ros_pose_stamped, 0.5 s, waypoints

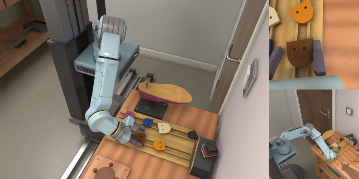R 462 -490 851, 77 15 -62, 20 -98 0, 64. Base. Camera 630 -936 1635, -27 65 -71, 92 39 1
pose: {position: {x: 0.4616, y: -0.4900, z: 0.8513}, orientation: {x: -0.897, y: -0.088, z: -0.431, w: 0.043}}
gripper: {position: 0.0640}
base: {forward: 0.0000, left: 0.0000, turn_left: 0.000}

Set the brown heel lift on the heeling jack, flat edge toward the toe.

pose: {position: {x: 0.4615, y: -0.4899, z: 0.8514}, orientation: {x: -0.897, y: -0.090, z: -0.431, w: 0.042}}
gripper: {position: 0.0470}
base: {forward: 0.0000, left: -0.0002, turn_left: 0.000}
